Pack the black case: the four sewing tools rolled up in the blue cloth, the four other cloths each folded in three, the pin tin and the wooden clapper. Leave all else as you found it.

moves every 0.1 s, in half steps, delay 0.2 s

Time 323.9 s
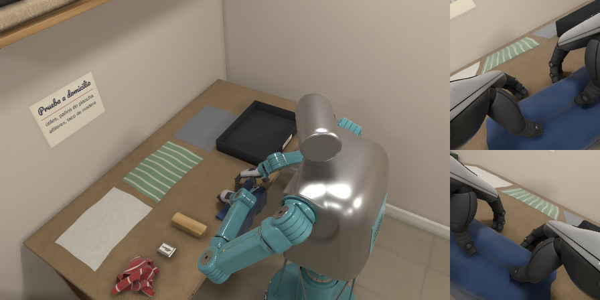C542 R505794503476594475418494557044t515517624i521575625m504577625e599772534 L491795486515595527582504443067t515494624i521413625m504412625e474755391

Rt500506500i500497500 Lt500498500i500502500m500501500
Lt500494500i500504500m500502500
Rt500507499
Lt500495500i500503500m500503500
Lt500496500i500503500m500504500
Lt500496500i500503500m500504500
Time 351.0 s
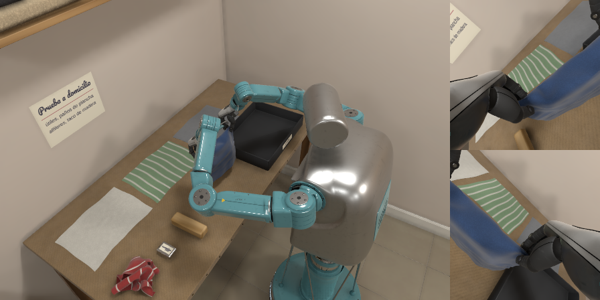C542 R493739547514599491419517556000t516541623i521556625m504557625e566716568 L462739503514599490581483444001t516460623i521444625m504443624e469714426

hold
B500499500
B500499500
hold
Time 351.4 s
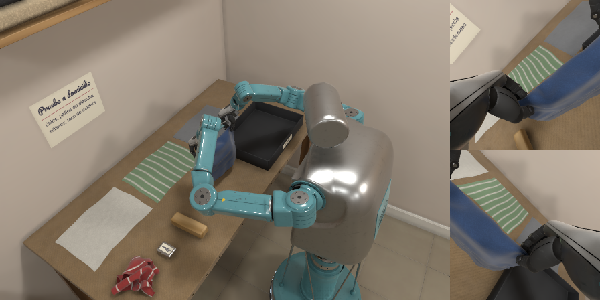C542 R493739548514599491419517556000t516541623i521556625m504557625e567716568 L463739504514599490581483444001t516460623i521444625m504443624e470714427

hold
hold
hold
B500499500
B500498500
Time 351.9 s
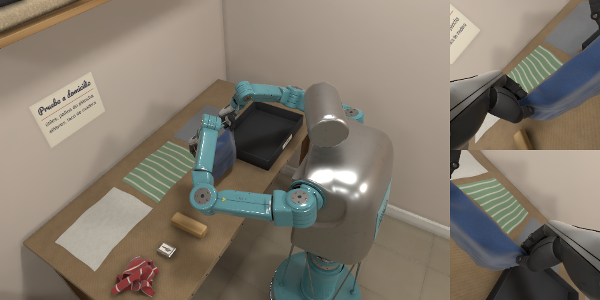C542 R493739548514599491419517556000t516541623i521556625m504557625e567716569 L463739504514599490581483444001t516460623i521444625m504443624e470714427

B500498500
B500498500
B500498500
B500497500
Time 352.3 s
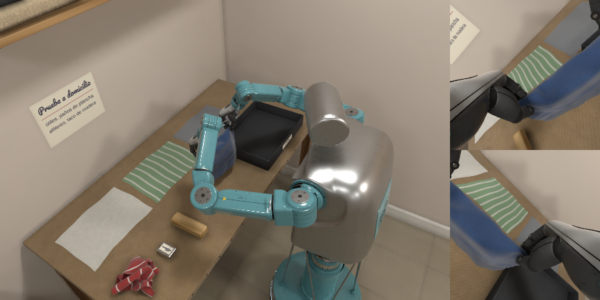C542 R494739548514599491419517556000t516541623i521556625m504557625e567716569 L463739505514599490581483444001t516460623i521444625m504443624e470714428

B500497500
B501496500
B501496500
B500496500
